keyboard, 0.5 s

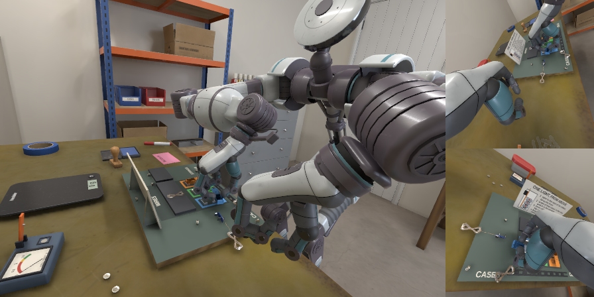R 15 313 524, 11 99 3, -97 11 -24, 4, tips 25 41 133, 27 75 135, 9 56 78. L 90 250 278, 0 100 0, 88 0 -47, 3, tips 24 -42 133, 27 -76 136, 9 -54 93. Base. Camera 357, 3 31 95, 100 -9 0

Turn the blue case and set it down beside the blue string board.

R> a22 r3 s23 k1 e48 l1 x4
